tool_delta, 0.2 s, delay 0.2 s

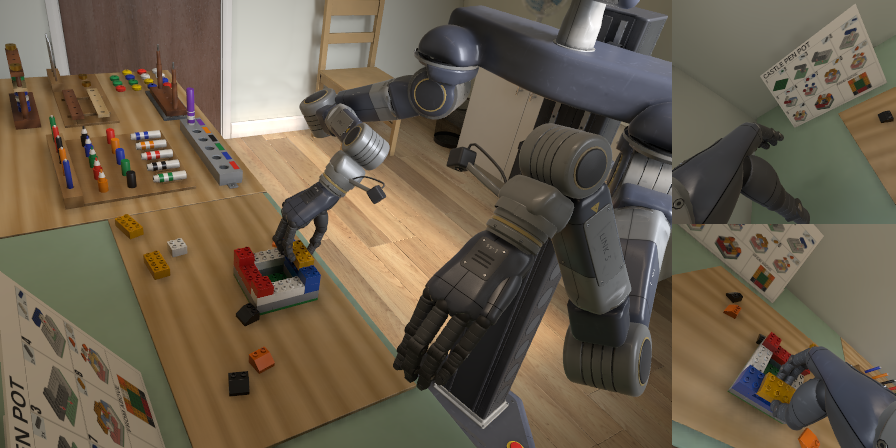R 7 629 839, -3 100 1, -89 -2 -46, 26, tips 15 27 124, 24 68 125, 6 68 125, -10 43 56, -22 42 51. L 170 430 431, 0 100 0, 74 0 67, 96, tips 15 12 123, 21 -106 124, 4 -106 125, -13 -107 122, -28 -104 102. Base. Camera 718, 7 55 83, 99 -12 0

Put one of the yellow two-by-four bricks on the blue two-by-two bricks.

R499500506500504500485t503525492i498487496m500489496r500500500l501499501 L500500500500500500500 B500500500
